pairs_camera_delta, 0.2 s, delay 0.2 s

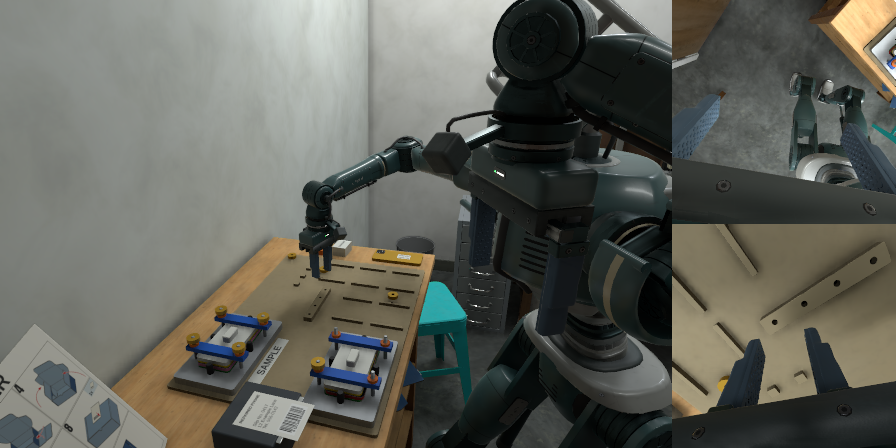R -38 120 1175, 3 92 39, -62 32 -71, 37. L 162 54 413, 3 92 39, -18 -37 91, 110. Base. Camera 649, -3 -92 -39

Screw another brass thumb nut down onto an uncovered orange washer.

R: position x=-1 y=-27 z=+95 rotation rx=-0.4 ry=-11.4 rz=-4.9 | L: position x=+0 y=+0 z=+0 | base forward=+0 left=+0 turn_left=+0.0
